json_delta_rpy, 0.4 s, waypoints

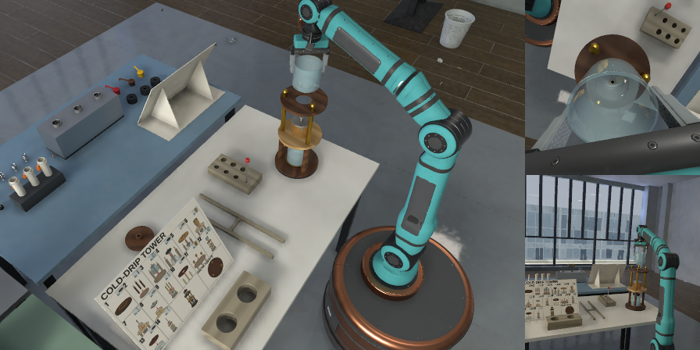R 614 -77 488, 0 0 -100, 78 63 0, 100. Base. Camera 39 1045 1340, 37 -55 -75, -82 -58 2

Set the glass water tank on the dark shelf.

{"arm": {"position": {"x": -0.4, "y": -0.1, "z": -29.8}, "rotation": {"roll": 0.0, "pitch": -0.1, "yaw": 0.0}, "grip": 0.79}}
